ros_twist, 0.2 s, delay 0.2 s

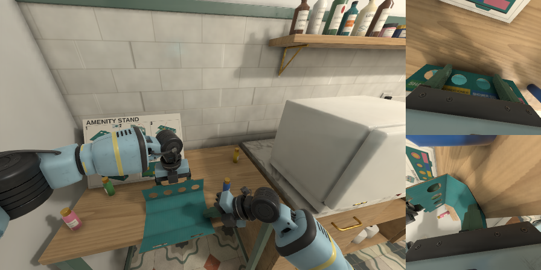R 496 -25 15, 26 75 -61, -20 -57 -80, 0. L 572 96 54, 1 0 -100, 20 -98 0, 95. Base. Head -1 29. Camera 208 -2 486, 88 -2 -48, -3 -100 0

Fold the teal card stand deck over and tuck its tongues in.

right_twist: {linear: {x: 0.000, y: 0.000, z: 0.000}, angular: {x: 0.00, y: 0.00, z: 0.00}}
right_gripper: {position: 0.000}
left_twist: {linear: {x: -0.084, y: -0.014, z: 0.003}, angular: {x: 0.00, y: 0.00, z: 0.00}}
left_gripper: {position: 0.095}
cmd_vel: {linear: {x: 0.000, y: 0.000}, angular: {z: 0.00}}
head: {pan: 0.00, tilt: 0.00}
